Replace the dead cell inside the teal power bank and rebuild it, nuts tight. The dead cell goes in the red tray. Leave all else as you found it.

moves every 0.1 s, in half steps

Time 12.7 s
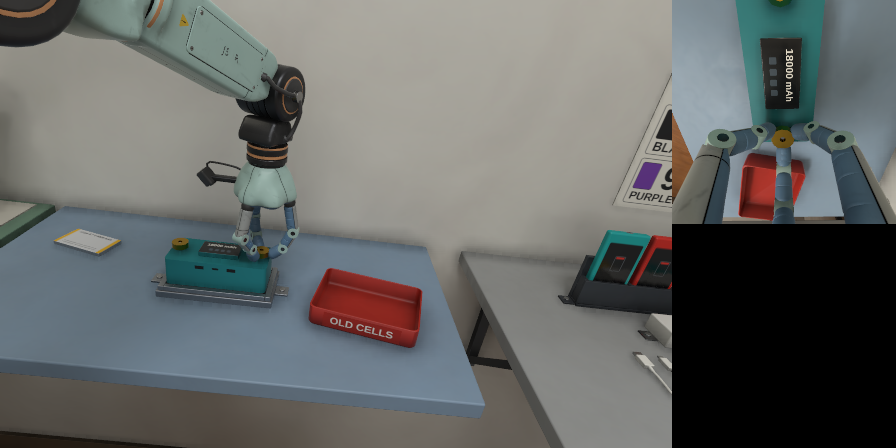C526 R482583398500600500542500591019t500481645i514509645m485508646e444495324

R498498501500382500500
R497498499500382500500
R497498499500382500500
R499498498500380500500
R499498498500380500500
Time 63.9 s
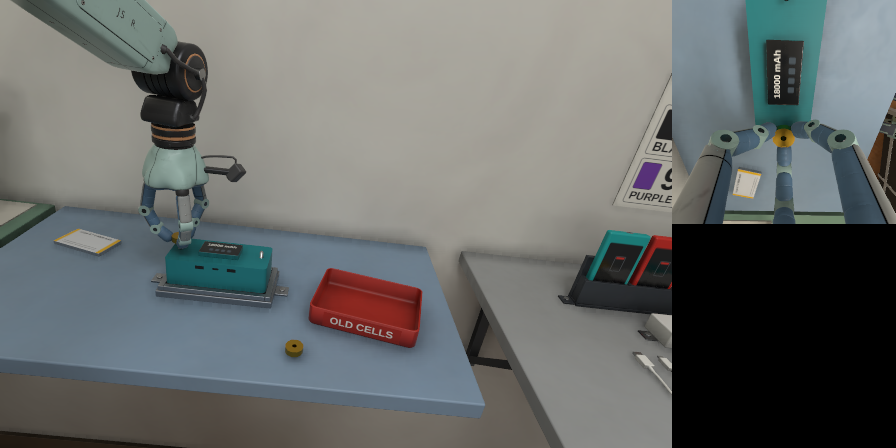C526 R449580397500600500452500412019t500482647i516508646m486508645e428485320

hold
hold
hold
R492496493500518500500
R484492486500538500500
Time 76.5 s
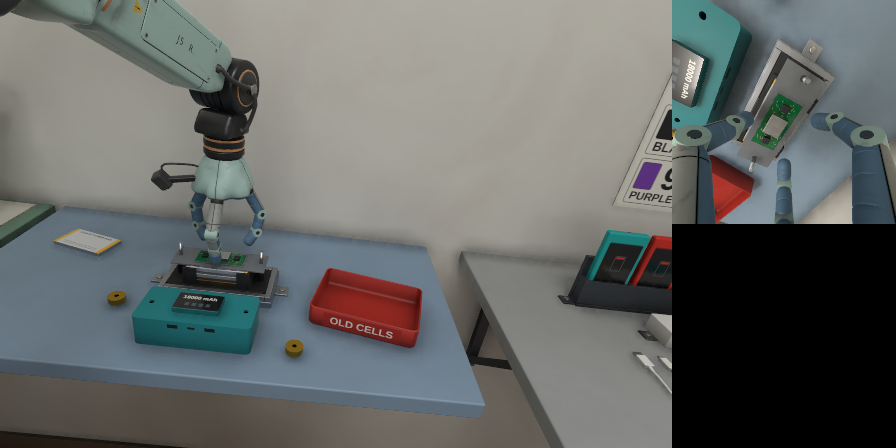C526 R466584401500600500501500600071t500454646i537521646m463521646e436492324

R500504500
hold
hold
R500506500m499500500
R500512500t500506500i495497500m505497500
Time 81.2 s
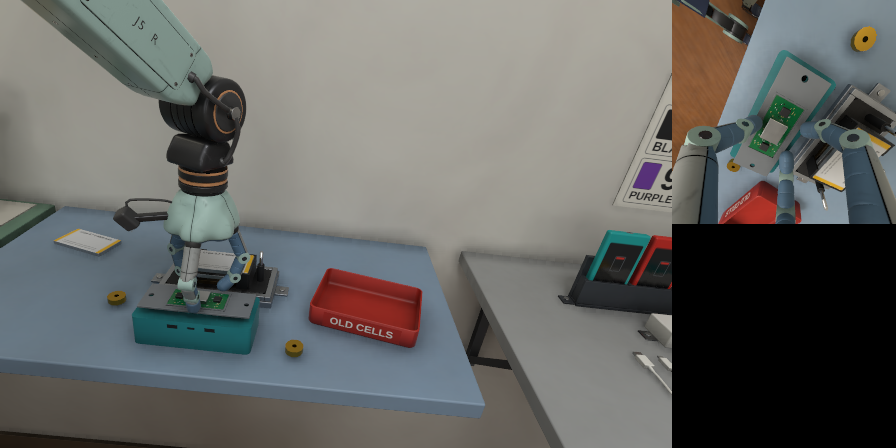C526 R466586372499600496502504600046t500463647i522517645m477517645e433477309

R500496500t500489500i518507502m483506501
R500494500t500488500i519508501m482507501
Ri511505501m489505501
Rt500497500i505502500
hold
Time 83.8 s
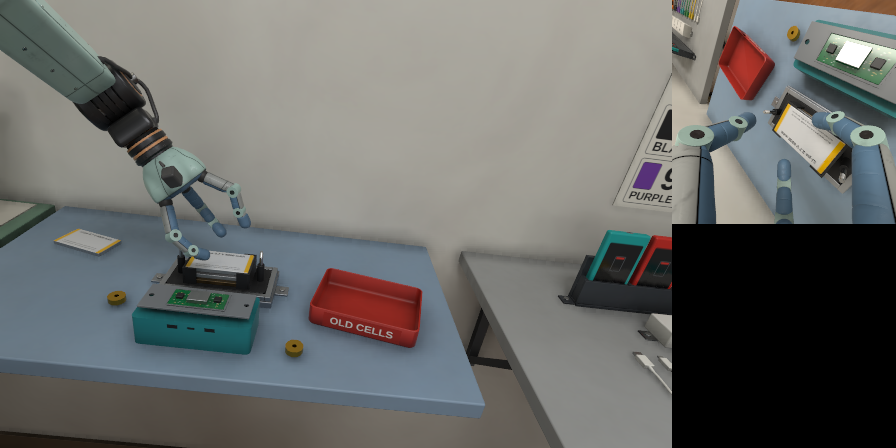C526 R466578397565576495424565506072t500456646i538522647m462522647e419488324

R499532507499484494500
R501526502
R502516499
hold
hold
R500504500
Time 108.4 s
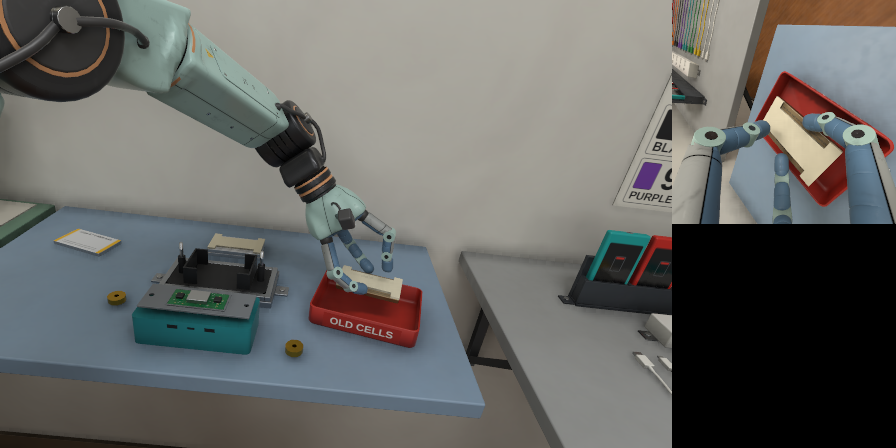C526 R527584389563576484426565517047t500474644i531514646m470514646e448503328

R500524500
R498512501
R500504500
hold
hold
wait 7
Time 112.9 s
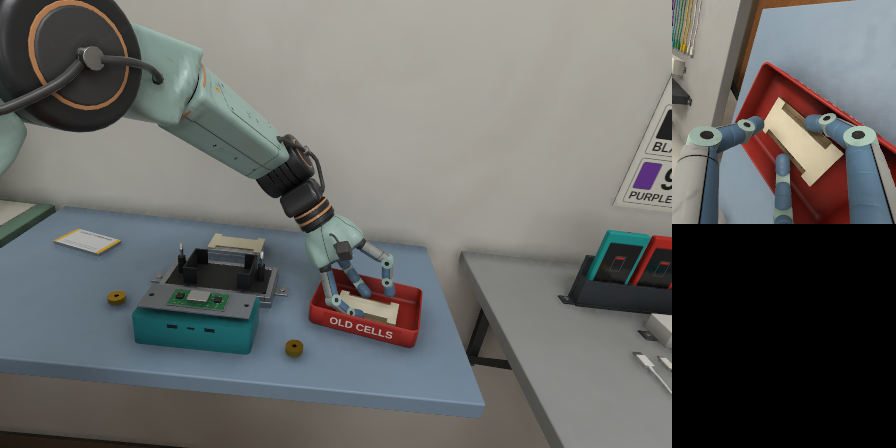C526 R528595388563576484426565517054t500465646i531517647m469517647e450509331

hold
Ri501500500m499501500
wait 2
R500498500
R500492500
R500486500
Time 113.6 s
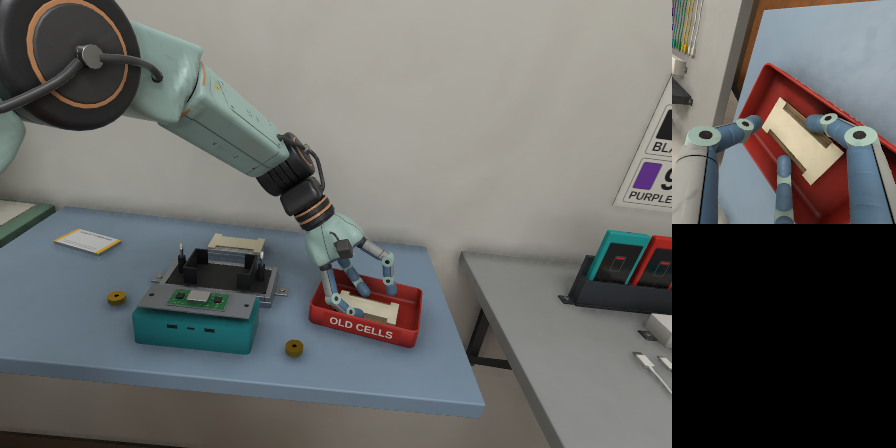C526 R528594388563576484426565517057t500464647i532518647m468519647e450508330

R500480500
R500472500
R500464500t500494500i505503500m495503500
R498450501t500492500i506504500m494503500
R490436503501506502500
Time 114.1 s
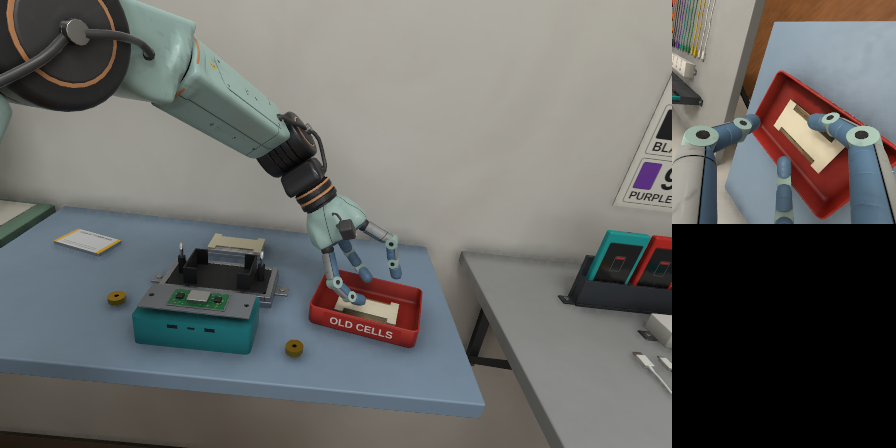C526 R528585388563576484426565517065t500459647i535520647m465520647e449504328

R461436512505530513500
R428448522510556524500
R405470530516572530500
R392490530521578532500
R388500528527582529500
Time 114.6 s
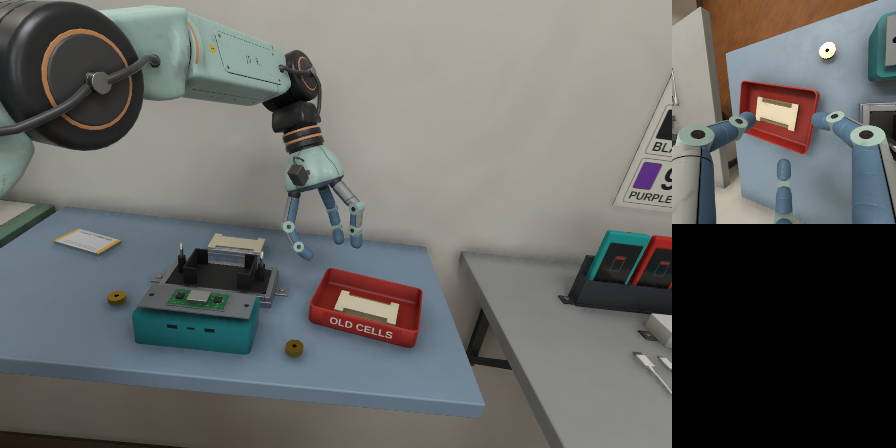C526 R510574393539587470432549554071t500456647i538522647m462521647e449515334

R387500526528584524500
R387500526524582515500
R383500528516584509500
R384502530509584504500
R386502529501584502500
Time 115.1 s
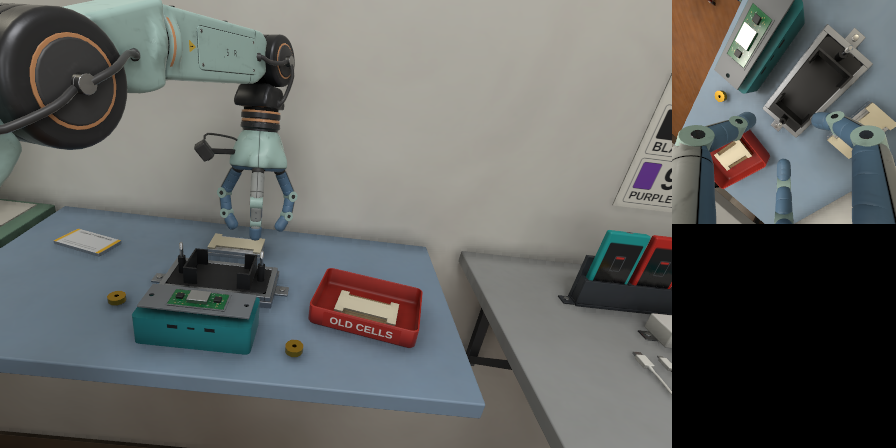C526 R476574401502597475494525597071t500456647i538522647m462521647e443514336

R385502527499584503500
R385502527501584502500
R383500528499584503500
R383500528497584504500
R388502528493582508500
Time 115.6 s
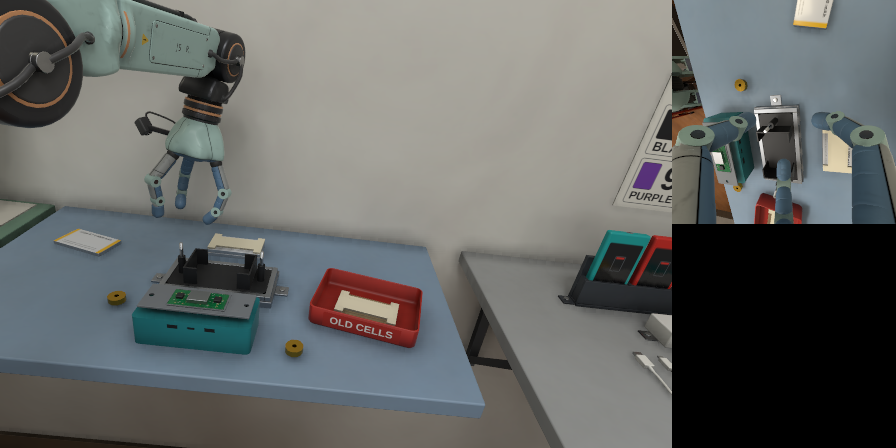C526 R444574409483597480564526573071t500456647i538522647m462521647e433511337

R388502528489582517500
R388504528485582528500
R390504527486582537500
R389504525491584543500
R392508523497580542500
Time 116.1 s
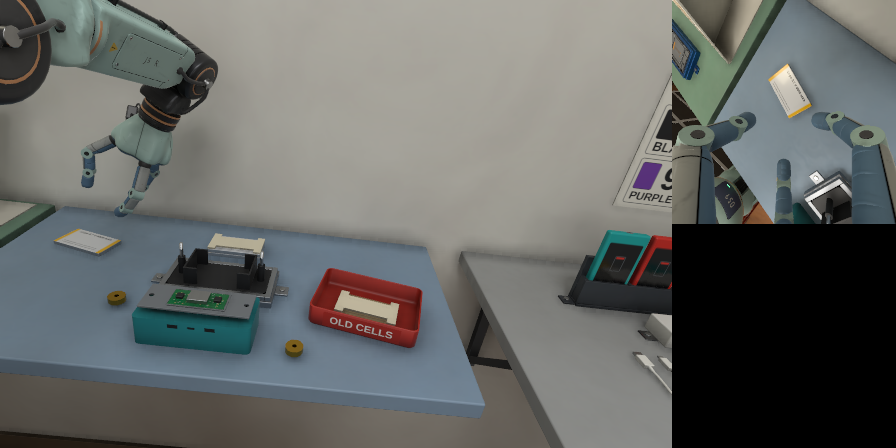C526 R413575417448585496585552507071t500456647i538522647m462521647e428506335

R415534518502566533500
R440560511503548523500
R469570505502526512500
R490562503
R500546500
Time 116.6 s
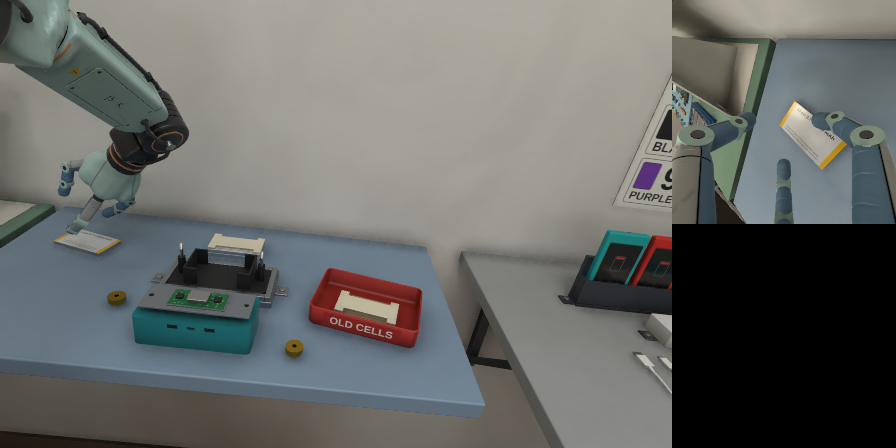C526 R398587420436574518571567479071t500456647i538522647m462521647e425501333

R502532499
hold
R500504500
hold
hold
R497510499
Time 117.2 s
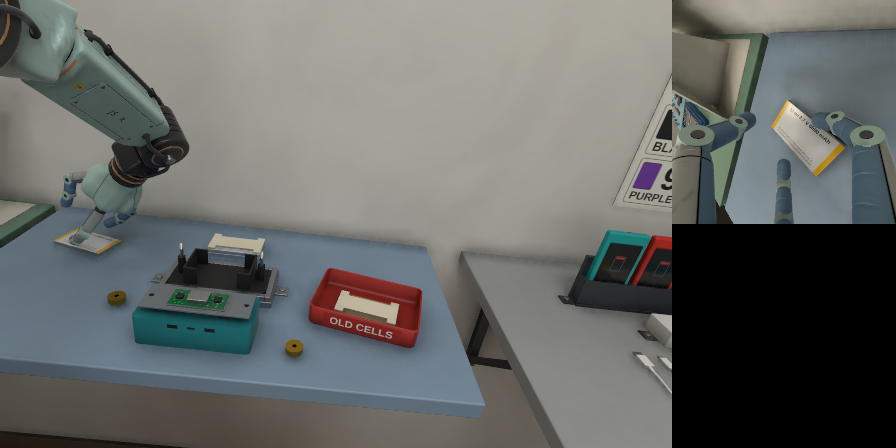C526 R398591420436574518571567479071t500456647i538522647m462521647e426502334

R496520500
R496522500
R498516501t500506500i495497500m505497500
R500510500t500512500i490494500m511494500
R500508500t500512500i490494500
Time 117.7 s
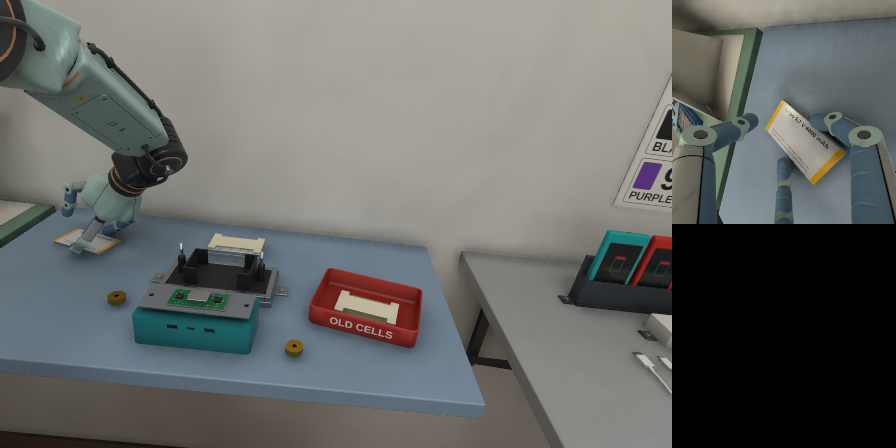C526 R398596420436574518571567479062t500461647i534520647m466519647e425505335

R500506500t500503499i497498499m503498499
R500504500t500505498i492496498m507496498
R500504500t500507497i488495496m512495496
R499504498t500508498
Ri488496497m513496497
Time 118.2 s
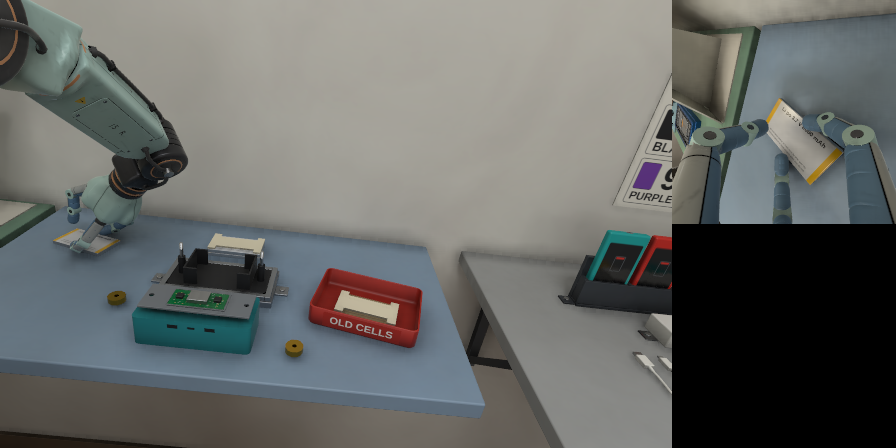C526 R398597420436574518571567479047t500473644i531514646m469514646e425505335

R498502501
hold
R500502500
hold
hold
R500500500501500497500
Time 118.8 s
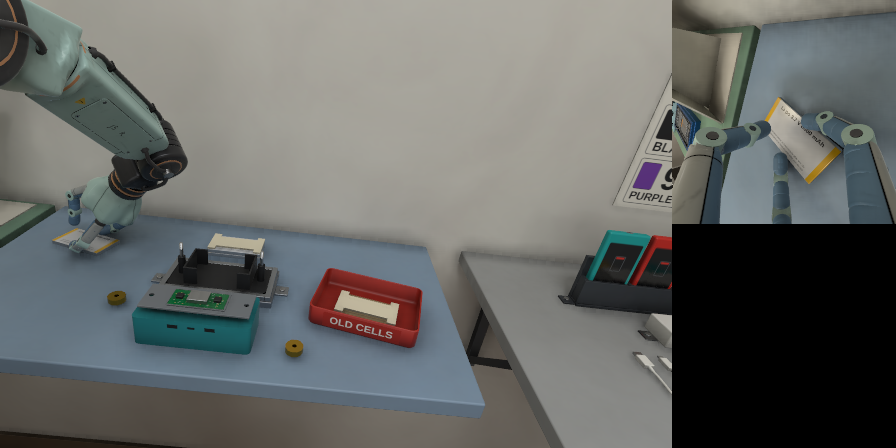C526 R398597420436575518572567479045t500475644i531512646m470512646e425505336

R500496500500500496500
R500492500498500496500
R501486502
R500464500
R502438499
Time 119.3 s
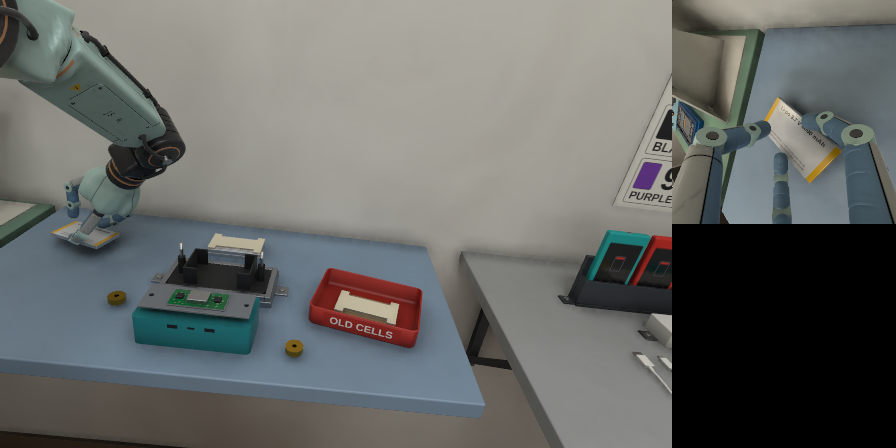C526 R398591420438576518573565479045t500475644i531513646m470513646e425503334

R512414496
R529406491500496500500
R562430481500492500500
R593466471500490500500
R609490467500488500500
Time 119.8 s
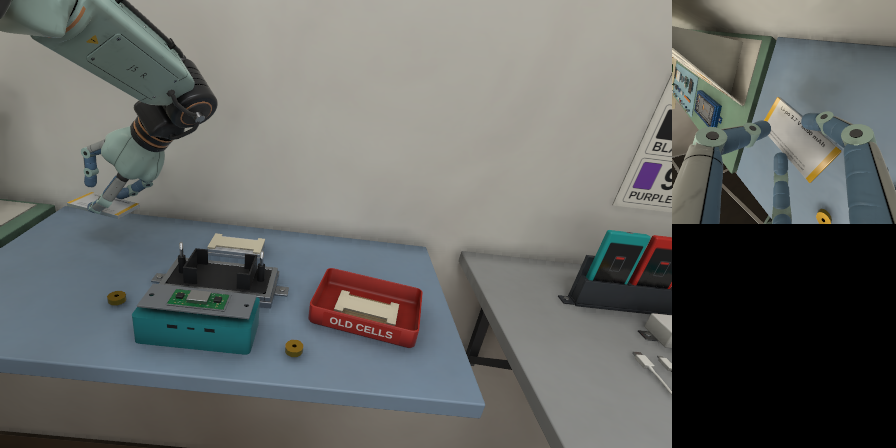C526 R414574415437576515574565483045t500475644i531513646m470513646e430495328

R611496466500486500500
R608498465500486500500
R608500465500488500500
R611500466498488501500
R611500466498488501500
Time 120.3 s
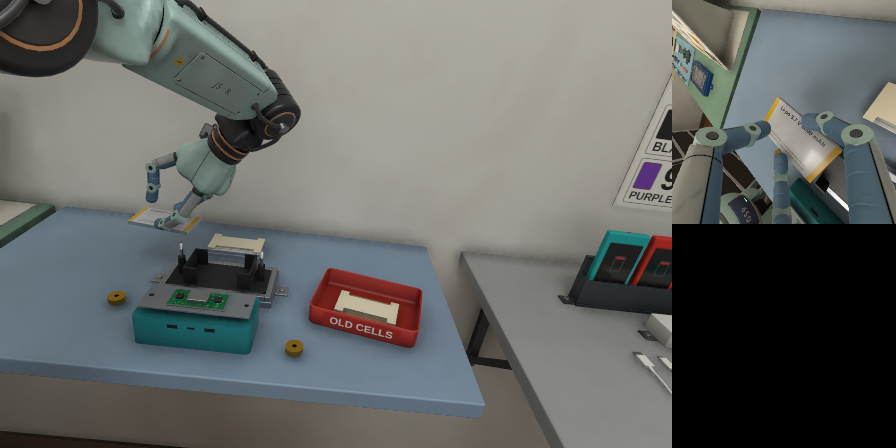C526 R441574406435576508576565491045t500475644i531513646m470513646e444500327

R611500466500486500500
R607500466500486500500
R581506473500490500500
R552512484
R523518492500498500500
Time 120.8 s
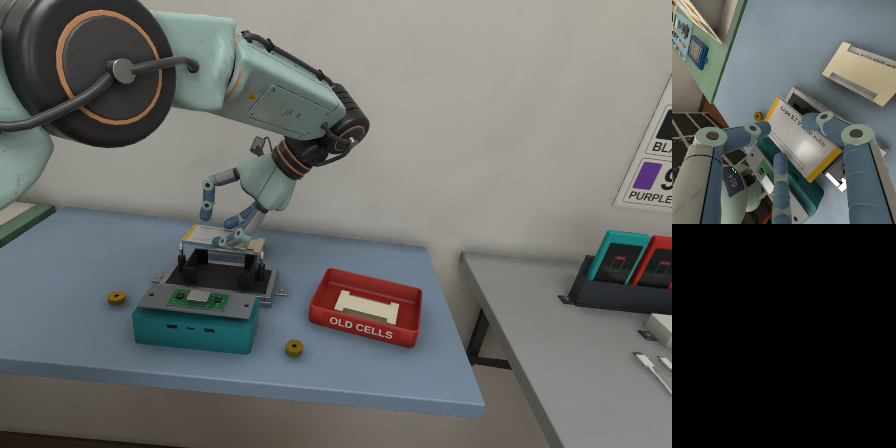C526 R465576398435576501576565498045t500475644i531513646m470513646e457510327

R508526498
R500524500
R498520501
R498516501
R500512500
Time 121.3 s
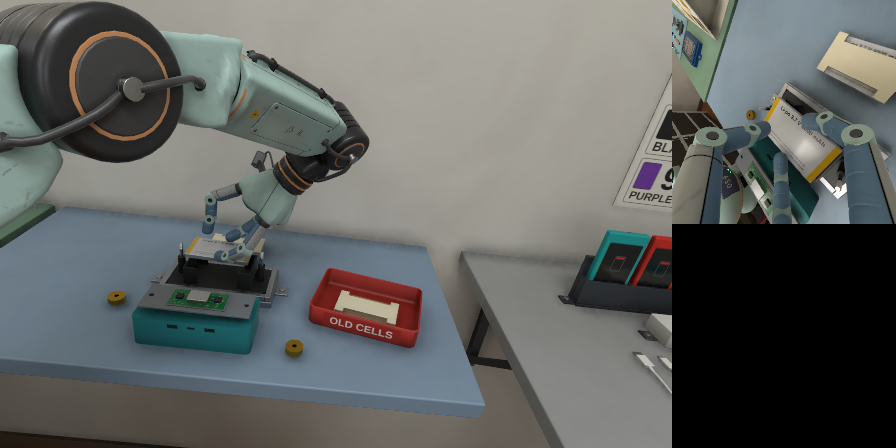C526 R466581398435576501576565499045t500475644i531513646m470513646e459513328

R500508500
R500504500
hold
R500500500
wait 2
R500500496509498491500
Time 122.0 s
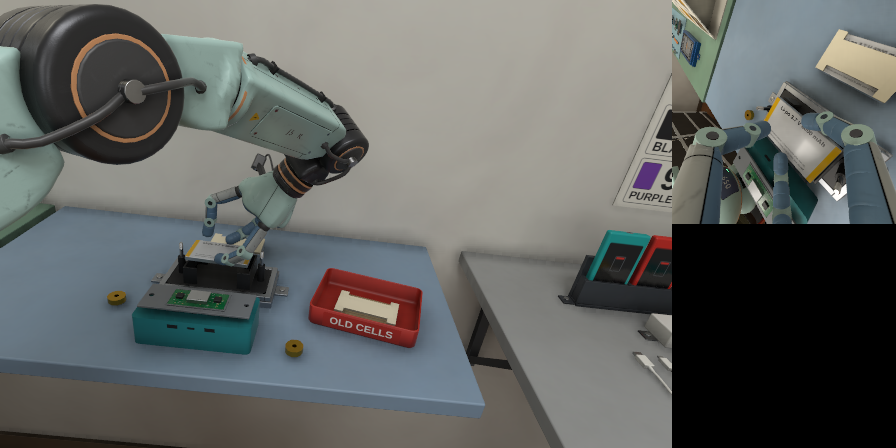C526 R466583398435576502576565499045t500475644i531513646m470513646e459513328

R501502493517498484500
R501504493512500489500
R501508497
R500506500502500499500
R498504501
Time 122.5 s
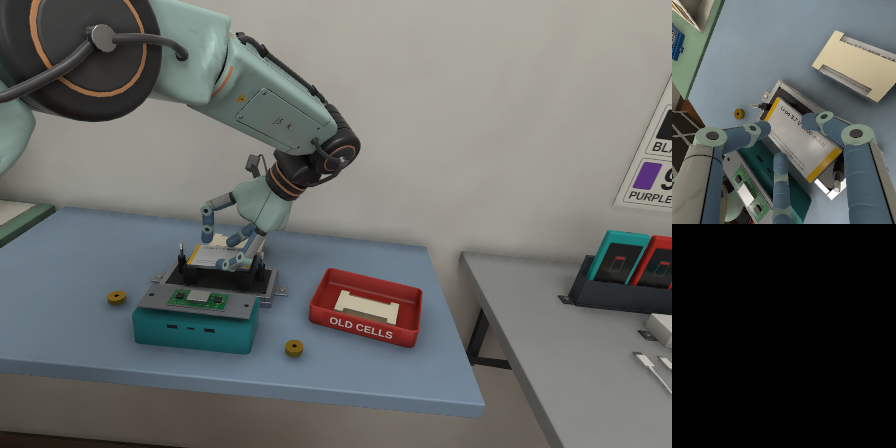C526 R466584397441580508580559505045t500475644i531513646m470513646e456505325

R498504501501500506500
R502504499499500512500
R504504498
R501502497499500503500
R500502500491500500500
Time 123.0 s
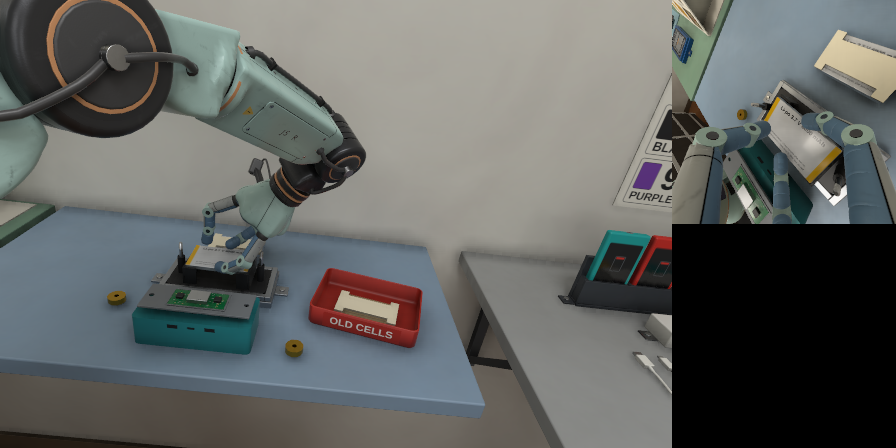C526 R466585397436577507577563504045t500475644i531513646m470513646e458508326

R500504504482500500500
hold
R501504502496500500500
R500508500
R500516500
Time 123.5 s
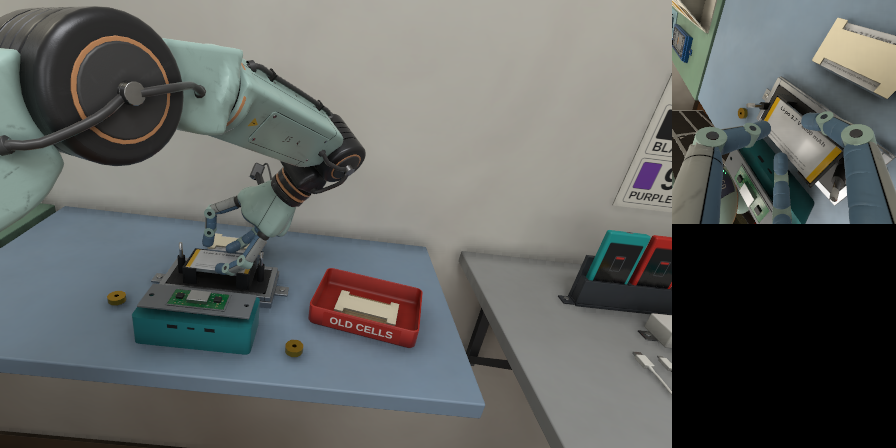C526 R466586397436577501577564499045t500475644i531513646m470513647e458513328

R501520502
R500520500
R500520500
R500518500i488497496m511497496
Rt500496501i492499498m508499498
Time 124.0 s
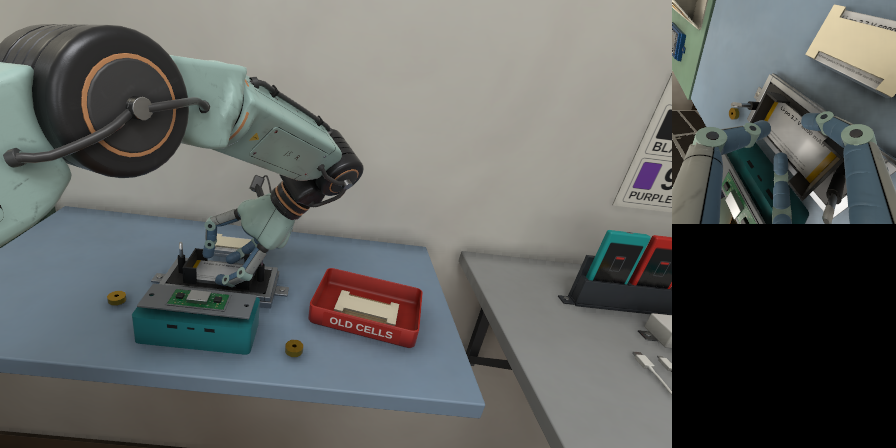C526 R466592398436577501577564499045t500475644i531513646m470513646e459516329

R500500500t500490502i499503499m500504499
R500496500t500486502i504506500m495507500
R500496500t500488501i505507500m494507500
Rt500493501i505506501m494507501
Ri502503501m497503501
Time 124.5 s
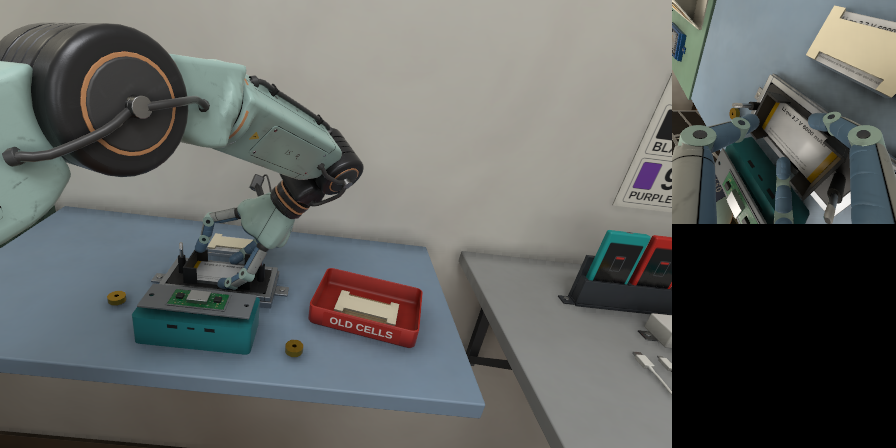C526 R466591398436577501577564499066t500459646i536520646m464520647e459516329

Rm500501500
hold
R500498500
R500496500
R500492500
R500486500
R500478500
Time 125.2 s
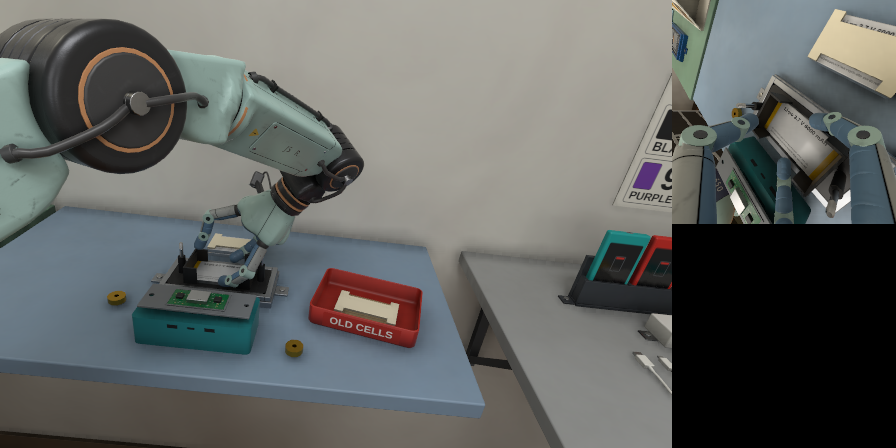C526 R466590397436577501577564499066t500459647i536520647m465521646e459515329

R500470500
R500462500500498500500t500506500i494497500m505497500
R504450500500492496500t500502500i498499500m502499500
R513442500501482488500t500505499i493496498m506496499
R526456498504462473500t500505500i495497500m504498500
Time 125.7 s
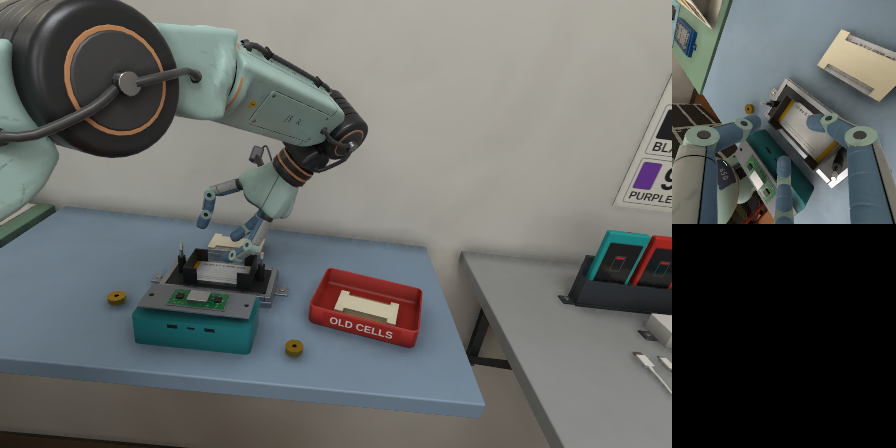C526 R467579397439579498579561503060t500462647i533519647m467519646e458512328

R539474497508442460500m504498500
R545488494513432457500t500504501i497498501m503498501
R548496493519428458500t500504500i497498500m504498500
R552498491522426464500t500502499i497498499m502499499
R553498490523422470500t500506498i492496497m507496498
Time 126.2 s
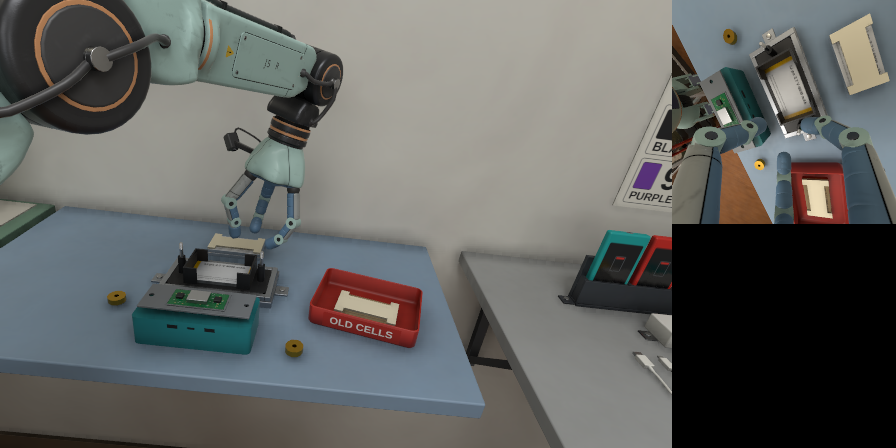C526 R481575395479597485575525561045t500469647i526515647m473516646e451507329

R556500491519420481500t500502499i497499499m502499499
R558500490514416488500t500505499i495497499m505497499
R561502491508416494500t500498501i503502501m498501501
R561500491504416498500
R562500492499416498500i504502501
